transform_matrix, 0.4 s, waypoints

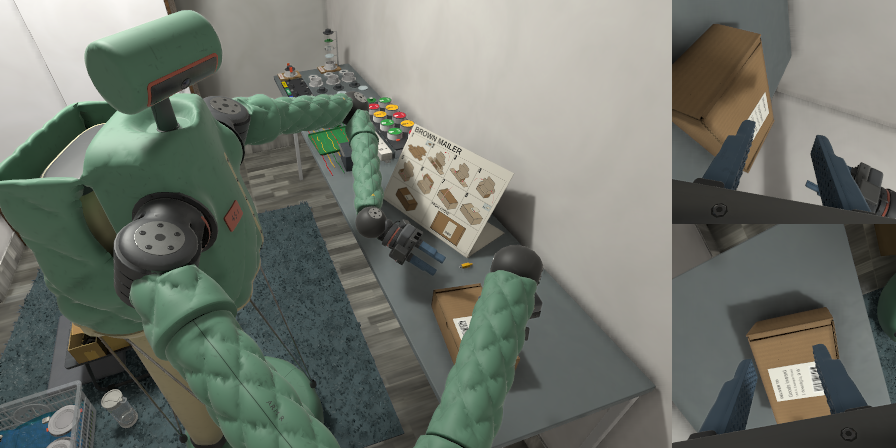R 730 -207 209, 9 2 -100, -99 -14 -9, 50. L 633 43 164, 81 -50 -31, 27 -17 95, 50. Base. Camera 424 -737 989, -5 76 -65, 100 2 -5
right matrix: 0.143 -0.986 0.089 0.730 -0.990 -0.142 0.019 -0.207 -0.006 -0.091 -0.996 0.209; gripper: 0.050
left matrix: 0.528 0.267 0.806 0.633 0.849 -0.167 -0.501 0.043 0.001 0.949 -0.315 0.164; gripper: 0.050
base: 0.000 0.000 0.000

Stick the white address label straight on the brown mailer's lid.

right matrix: 0.144 -0.986 0.084 0.721 -0.990 -0.143 0.015 -0.235 -0.003 -0.085 -0.996 0.224
left matrix: 0.528 0.254 0.810 0.629 0.849 -0.154 -0.505 0.078 -0.003 0.955 -0.297 0.170
